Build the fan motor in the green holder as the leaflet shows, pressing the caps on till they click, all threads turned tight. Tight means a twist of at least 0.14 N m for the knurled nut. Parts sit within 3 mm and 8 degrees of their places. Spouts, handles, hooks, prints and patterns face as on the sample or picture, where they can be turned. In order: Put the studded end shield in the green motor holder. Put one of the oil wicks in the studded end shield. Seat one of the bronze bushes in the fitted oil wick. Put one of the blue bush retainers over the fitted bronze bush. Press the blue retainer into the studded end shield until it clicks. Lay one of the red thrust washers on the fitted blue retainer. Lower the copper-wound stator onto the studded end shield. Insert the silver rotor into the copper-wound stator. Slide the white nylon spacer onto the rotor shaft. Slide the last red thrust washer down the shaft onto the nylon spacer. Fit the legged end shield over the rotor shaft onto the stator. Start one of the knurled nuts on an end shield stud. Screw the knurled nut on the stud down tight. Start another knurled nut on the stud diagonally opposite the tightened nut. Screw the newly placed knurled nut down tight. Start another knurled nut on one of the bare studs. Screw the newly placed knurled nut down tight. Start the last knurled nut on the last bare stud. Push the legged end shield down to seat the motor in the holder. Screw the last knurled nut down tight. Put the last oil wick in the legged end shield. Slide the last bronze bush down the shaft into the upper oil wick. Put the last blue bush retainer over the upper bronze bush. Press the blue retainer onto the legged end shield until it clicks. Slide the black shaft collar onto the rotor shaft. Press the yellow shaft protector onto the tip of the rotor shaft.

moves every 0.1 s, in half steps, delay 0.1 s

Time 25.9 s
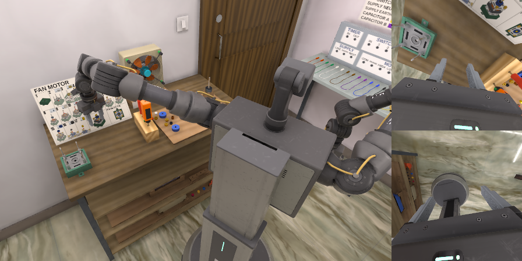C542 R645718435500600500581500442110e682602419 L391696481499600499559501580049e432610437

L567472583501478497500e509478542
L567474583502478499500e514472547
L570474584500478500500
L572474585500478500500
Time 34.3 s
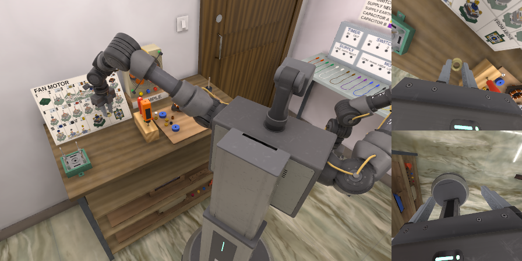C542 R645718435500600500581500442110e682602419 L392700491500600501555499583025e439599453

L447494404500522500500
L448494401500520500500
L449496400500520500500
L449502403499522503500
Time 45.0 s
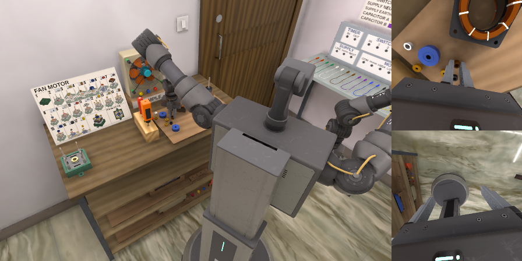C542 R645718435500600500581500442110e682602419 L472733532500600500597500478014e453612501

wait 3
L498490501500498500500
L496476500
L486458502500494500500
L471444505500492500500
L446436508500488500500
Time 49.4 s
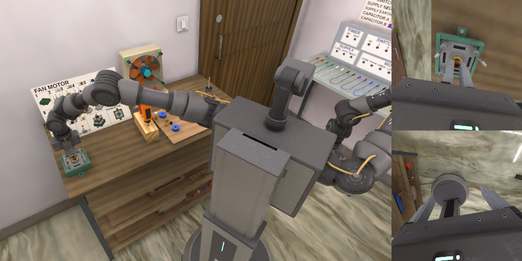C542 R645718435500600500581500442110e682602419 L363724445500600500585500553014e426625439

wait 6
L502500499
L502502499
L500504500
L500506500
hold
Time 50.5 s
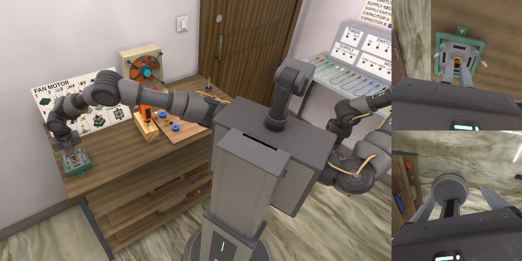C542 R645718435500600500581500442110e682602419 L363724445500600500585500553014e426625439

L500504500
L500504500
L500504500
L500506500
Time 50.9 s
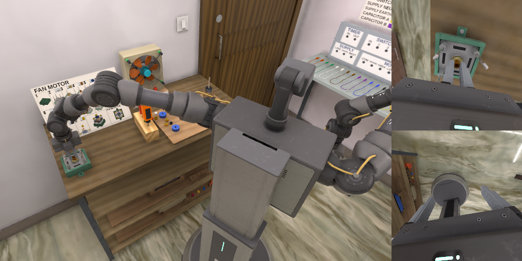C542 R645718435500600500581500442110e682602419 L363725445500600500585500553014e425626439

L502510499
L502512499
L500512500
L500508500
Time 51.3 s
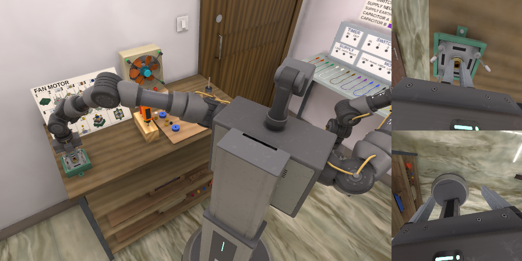C542 R645718435500600500581500442110e682602419 L363727445500600500585500553014e425627439

L500500500
hold
hold
hold
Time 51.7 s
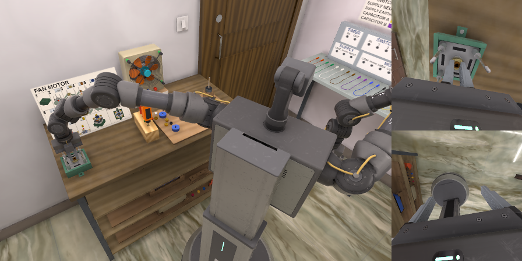C542 R645718435500600500581500442110e682602419 L363727445500600500585500553014e425627439

hold
hold
L499500498500500500514
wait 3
L500498500
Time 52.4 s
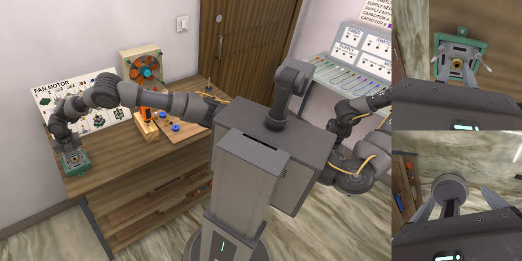C542 R645718435500600500581500442110e682602419 L363728445500600500585500553028e425627439

L500488500
L501474502
L505452502
L512434506
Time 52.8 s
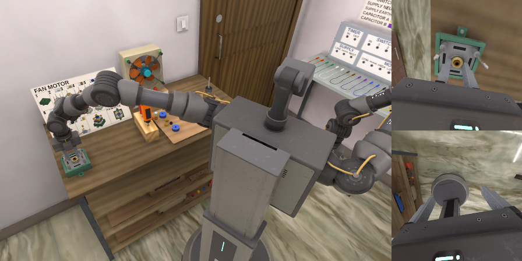C542 R645718435500600500581500442110e682602419 L364723445500600500585500553028e426623439

L522426518
L535430532
L548440553
L555448569502500499534
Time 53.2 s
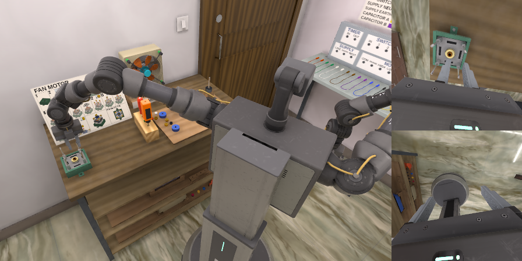C542 R645718435500600500581500442110e682602419 L370708452500600500585501553028e432609441

L562456581
L563462585
L563466589
L561466588
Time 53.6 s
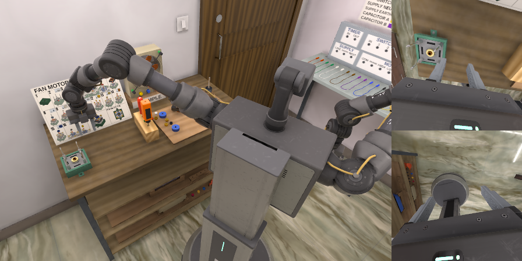C542 R645718435500600500581500442110e682602419 L383700469500600500585500553062e439598446

L561466590
L562468588
L564468587
L566466586
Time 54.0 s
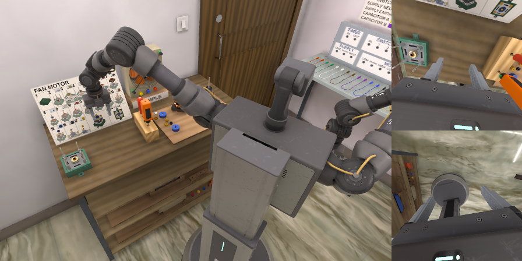C542 R645718435500600500581500442110e682602419 L394694485500600500585500553062e444592452

L568466585
L570468581
L576470579
L580472574
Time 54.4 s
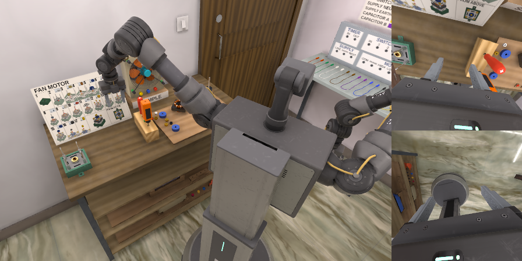C542 R645718435500600500581500442110e682602419 L411686505500600500585500553062e452585460

L586476567
L591480560
L600488551e512492507
L606498540e489508496
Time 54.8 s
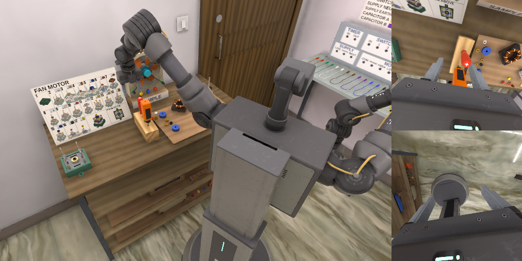C542 R645718435500600500581500442110e682602419 L427682516499600500585501553062e457582464

L608510526e465526488
L605522511499500498500e453540490
L605536496e443556497
L599548485e447556506
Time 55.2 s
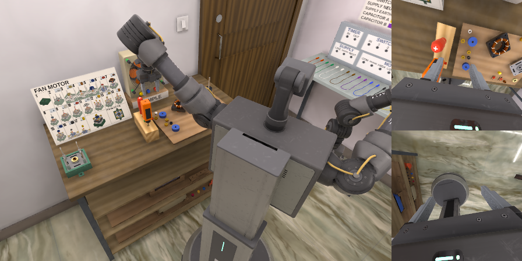C542 R645718435500600500581500442110e682602419 L452686520500600500585501553062e449589463

L589560477
L581572470
L570582466
L561588466
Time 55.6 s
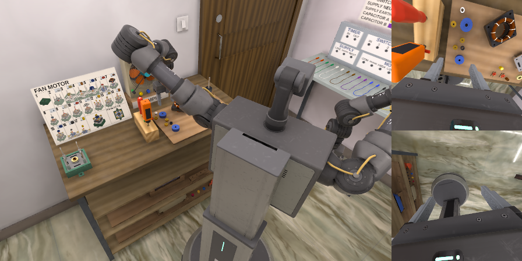C542 R645718435500600500581500442110e682602419 L469701515499600500585501553062e443598469

L546590471e489546556
L532586478e492548557
L520574486e492546548
L511560490
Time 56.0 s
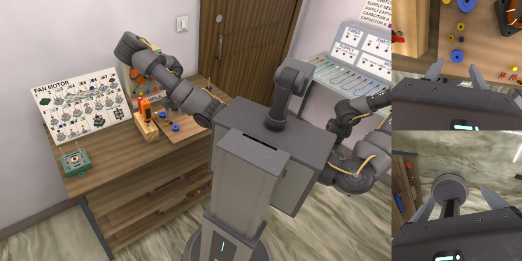C542 R645718435500600500581500442110e682602419 L477718510500600500585500553062e441609480

L505540493
L503524496
L502512499
hold
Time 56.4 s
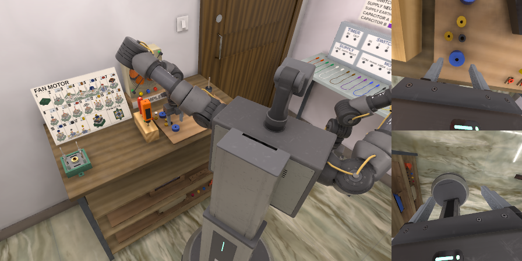C542 R645718435500600500581500442110e682602419 L477724509500600500585500553062e440613484

hold
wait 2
L500506500
L500516500
L499528498
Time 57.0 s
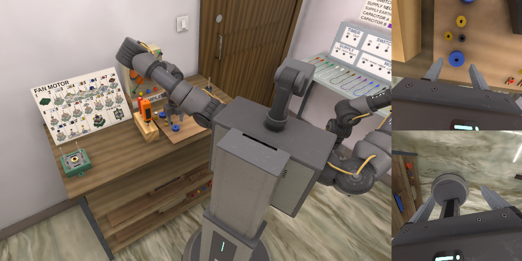C542 R645718435500600500581500442110e682602419 L477725509500600500585500553062e440614484

L499536498
L500532500
L500524500
L500516500
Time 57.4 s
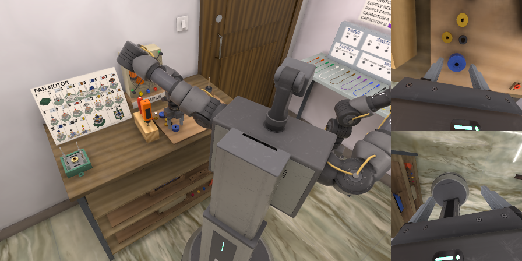C542 R645718435500600500581500442110e682602419 L477732509500600500585500553062e439619488

L502510499
L500506500
hold
L499500498
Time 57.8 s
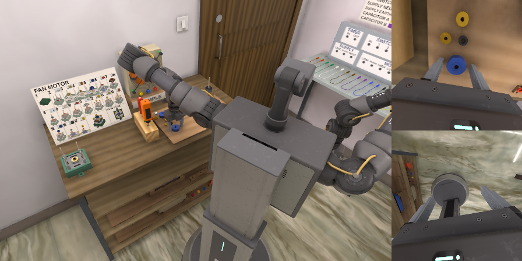C542 R645718435500600500581500442110e682602419 L478734509500600500585500553062e439621489

L501498497500498500470
hold
L500500500500500500500
hold
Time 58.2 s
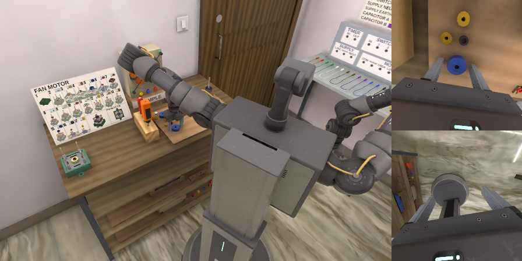C542 R645718435500600500581500442110e682602419 L478734509500600500584500554058e439621489

hold
hold
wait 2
L499488503
L497474504
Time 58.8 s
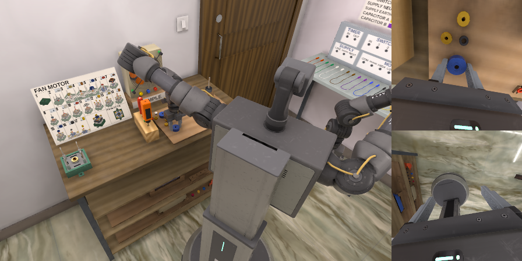C542 R645718435500600500581500442110e682602419 L477734509500600500585500553043e439621489

L491450509
L484430517
L466418532
L451420546
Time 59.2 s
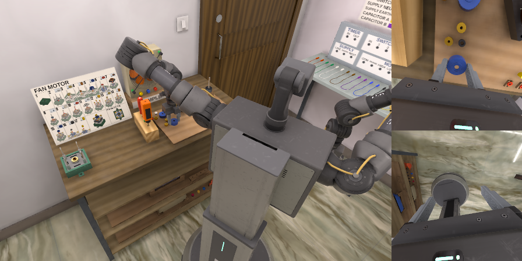C542 R645718435500600500581500442110e682602419 L475723512500600500585500553043e440613484

L437426557
L428436562
L419446562
L413452560
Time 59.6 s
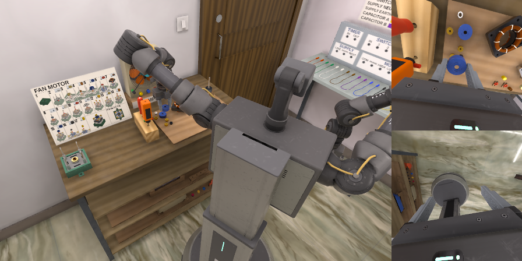C542 R645718435500600500581500442110e682602419 L459707525500600499585500553043e442603476

L406460554
L400468546
L397476534
L396484519
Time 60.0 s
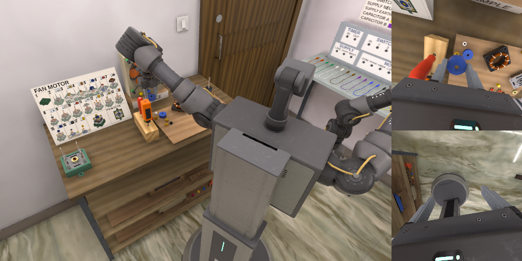C542 R645718435500600500581500442110e682602419 L442700534501600499584500554043e444602477

L397490499
L402492481
L407494458
L411496441
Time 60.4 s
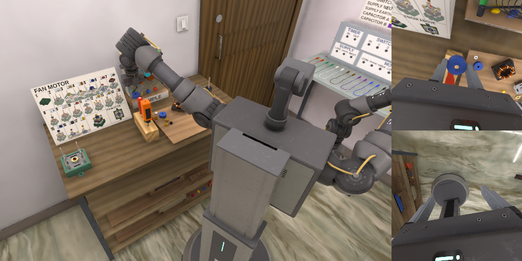C542 R645718435500600500581500442110e682602419 L421698533501600500584500553043e444603478

L417496425501500502500
L425494414
L432494406
L438492403
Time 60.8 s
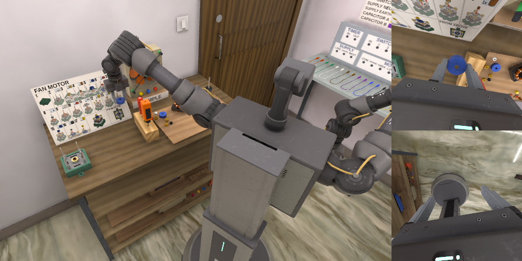C542 R645718435500600500581500442110e682602419 L404697517500600500585500553043e440602470

L443492401
L447492399
L449490398
L448488396
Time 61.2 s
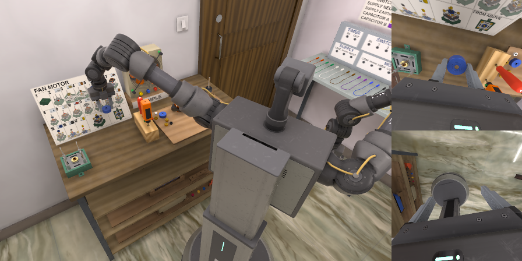C542 R645718435500600500581500442110e682602419 L392696497500600500585500553043e439601458

L448490396
L450494397
L449498398
L449502398
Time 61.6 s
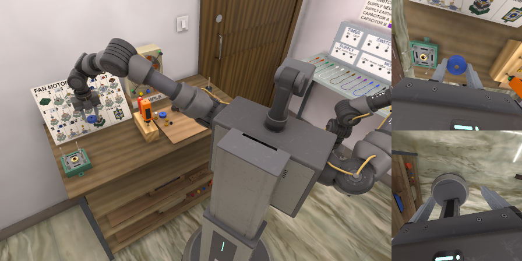C542 R645718435500600500581500442110e682602419 L381694475500600500585499553043e438600447

L448512401
L448526405
L452546419
L457566434
